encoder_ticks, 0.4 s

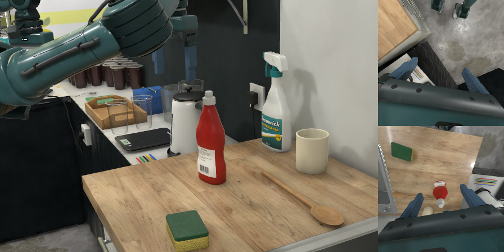R joints 5 110 14 102 -65 101 -138, 350 -449 284, 3 3 -100, 42 90 3, 91. L joints 112 11 -90 88 111 -94 78, 416 -23 243, 0 0 -100, 0 100 0, 110. Torso joints 443. Camera -568 -845 480, 88 35 -31, 36 -93 -5
2101,3296,2202,3213,1304,3194,477,91,3318,2168,1020,3050,3312,977,2939,110,443

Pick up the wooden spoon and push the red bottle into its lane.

2040,3332,2179,3049,1288,3143,630,81,3318,2168,1020,3050,3312,977,2939,110,443
